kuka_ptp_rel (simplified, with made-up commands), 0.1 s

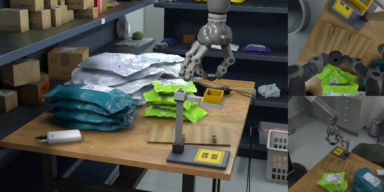R joints -49 33 -21 94 -4 63 -35, 558 316 250, 4 1 -100, 75 66 4, 25, tips 0 -26 175, 30 96 176, 0 22 177, -30 95 176. Torso joints 814. Camera 57 1751 639, 45 -84 -30, -88 -47 1

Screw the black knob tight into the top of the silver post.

PTP_REL {A1 1.09, A2 0.53, A3 1.83, A4 -2.51, A5 -1.66, A6 2.43, A7 -10.42}
GRIP(10.6)
